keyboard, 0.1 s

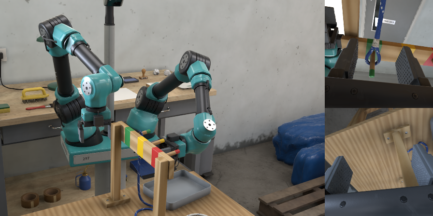R -211 577 1334, 0 100 0, 93 0 38, 94. L 1 607 1296, -84 1 -54, 54 0 -84, 60. Camera 816, 2 32 95, 100 -5 0

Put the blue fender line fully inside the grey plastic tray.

L> a8 r1 s5
